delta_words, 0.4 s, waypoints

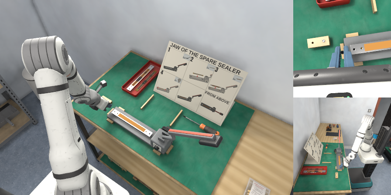R -226 894 670, 33 87 38, 76 0 -65, 7. Base. Camera 978, -2 78 62, 100 3 0

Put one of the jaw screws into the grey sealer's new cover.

R right 15 down 4 near 28 cw 2 close 2 B499500500
